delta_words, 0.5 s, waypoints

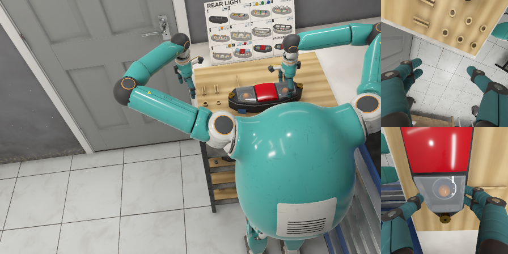R 271 1131 1046, 0 100 0, -9 0 100, 72, tips 0 -47 145, 12 42 146, -12 41 146. L -143 1057 1021, -1 100 -2, 39 -1 -92, 88, tips 0 53 146, 12 -52 147, -12 -52 147. Base. Camera 2099, -10 79 61, 99 12 0

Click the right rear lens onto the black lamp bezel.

R right 1 tipaway 0 close 15t500534494i500471494m500472494 L away 1 open 1t500500500i500500500m500500500 B500500500
